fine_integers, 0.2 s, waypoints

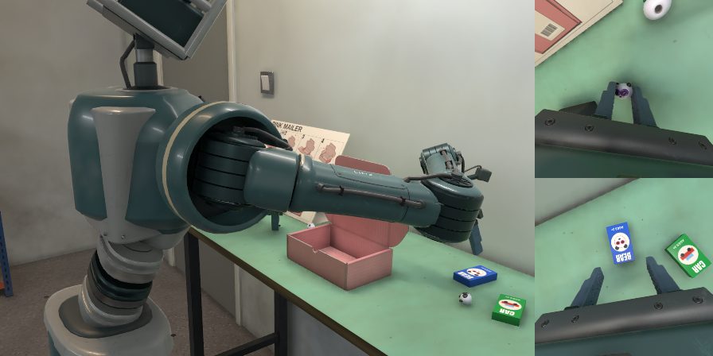R 633 -218 102, 40 -8 -91, -18 -98 1, 67. L 513 307 23, 21 29 -93, -59 -72 -36, 25. Base. Camera -277 -779 504, 56 79 -25, 82 -58 -1
63333,-21772,10204,30184,-2665,6494,6688,51331,30693,2325,-26243,9322,-1431,2505,0,0,0

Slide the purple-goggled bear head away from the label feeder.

63355,-21777,10170,30184,-2670,6490,6688,51338,30651,2225,-26221,9339,-1439,2282,12,-2,0
